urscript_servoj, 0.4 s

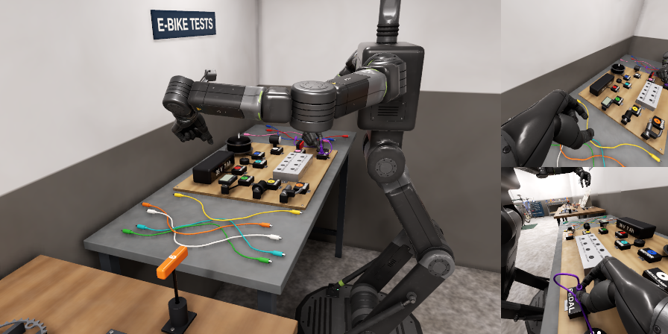R joints 33 87 -82 89 -24 64 99, 190 -381 883, -48 47 -74, 63 77 8, 0, tips 17 38 124, 16 58 126, 7 45 63, -10 43 56, -22 41 51. L joints 82 60 -78 67 131 -78 -25, 495 320 1115, -37 -44 -82, -77 64 0, 10, tips 15 -29 125, 15 -64 126, 6 -44 74, -10 -40 66, -21 -39 60. Torso joints 389. Base. Camera 155 1320 1421, 19 -92 -35, -98 -20 -2
servoj([0.5673, 1.5211, -1.4371, 1.5552, -0.4133, 1.1161, 1.7241]) # right
rq_move(255) # right
set_thumb([0.017, 0.038, 0.124]) # right
set_index([0.016, 0.058, 0.126]) # right
set_middle([0.007, 0.045, 0.063]) # right
set_ring([-0.010, 0.043, 0.056]) # right
set_little([-0.022, 0.041, 0.051]) # right
servoj([1.4398, 1.0425, -1.3627, 1.1645, 2.2905, -1.3586, -0.4433]) # left
rq_move(228) # left
set_thumb([0.015, -0.029, 0.125]) # left
set_index([0.015, -0.064, 0.126]) # left
set_middle([0.006, -0.044, 0.074]) # left
set_ring([-0.010, -0.040, 0.066]) # left
set_little([-0.021, -0.039, 0.060]) # left
set_torso([0.389])
set_base([0.000, 0.000, 0.0000])

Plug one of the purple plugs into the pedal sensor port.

servoj([0.5583, 1.5129, -1.4427, 1.5436, -0.4112, 1.1119, 1.7106]) # right
set_thumb([0.018, 0.066, 0.111]) # right
set_index([0.022, 0.027, 0.111]) # right
set_middle([0.007, 0.045, 0.062]) # right
set_ring([-0.010, 0.042, 0.056]) # right
set_little([-0.021, -0.039, 0.059]) # left
set_base([0.000, 0.000, -0.0002])
